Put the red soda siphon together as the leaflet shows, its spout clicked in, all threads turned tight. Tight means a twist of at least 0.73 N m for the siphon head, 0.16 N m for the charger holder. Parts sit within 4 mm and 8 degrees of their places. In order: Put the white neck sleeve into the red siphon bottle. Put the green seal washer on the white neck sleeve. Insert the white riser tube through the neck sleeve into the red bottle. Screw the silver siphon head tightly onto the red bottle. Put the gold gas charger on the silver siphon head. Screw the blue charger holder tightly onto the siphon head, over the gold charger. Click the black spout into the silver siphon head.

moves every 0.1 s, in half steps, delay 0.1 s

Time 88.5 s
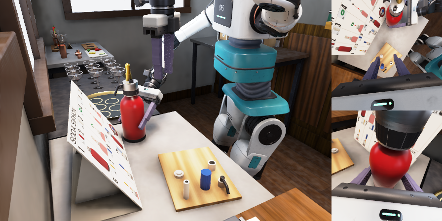C527 R461624460457559432415500553093e505564577 L500564422500600501544500590050e557503374

L559548425499472499500e580552463
L557554427499472499500e584552470
L556562431499474499500
L553568436499476499500
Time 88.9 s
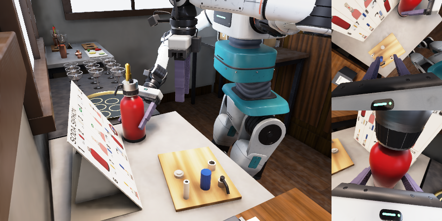C527 R461624460457559432415500553093e505564577 L513576406500600500524500597050e577515367

L550572439499474499500
L545578443500474500500
L540586449500472500500
L534590457499470501500
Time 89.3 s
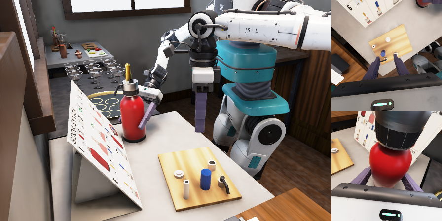C527 R461624460457559432415500553093e505564577 L523594394500600501504499600050e593525367

L523590470497470500500
L515584481500472500500
L507564490500480500500
L503540497
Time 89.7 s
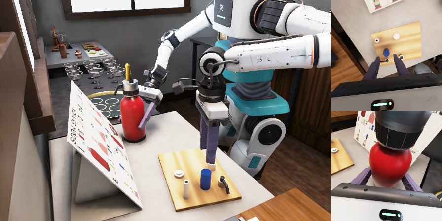C527 R461624460457559432415500553093e505564577 L527612389500600500484500599050e596526367

L500518500499498501500
hold
hold
hold
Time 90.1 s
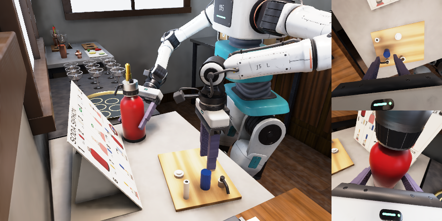C527 R461624460457559432415500553093e505564577 L527614389500600500483500598050e596526367

hold
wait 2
L499514501
L499530501
L499542499
